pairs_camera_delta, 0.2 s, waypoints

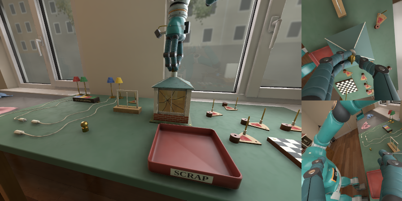R 98 -208 126, -93 35 12, 19 15 97, 126, tips 0 -75 146, 12 74 147, -12 74 147. L 86 -123 394, 0 95 30, 60 -24 76, 5, tips 0 15 144, 12 -8 146, -12 -7 146. Base. Head 7 17. Camera 197, 0 -96 -30

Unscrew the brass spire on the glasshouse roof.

R: position x=+0 y=+0 z=+0 | L: position x=+1 y=-2 z=+0 rotation rx=+0.0 ry=-28.5 rz=-9.3 grip=-5 thumb thumb_x=+0 thumb_y=-22 thumb_z=-12 index index_x=+0 index_y=+18 index_z=-9 middle middle_x=+0 middle_y=+17 middle_z=-9 | base forward=+0 left=+0 turn_left=+0.0 | head pan=+0.2 tilt=+0.0
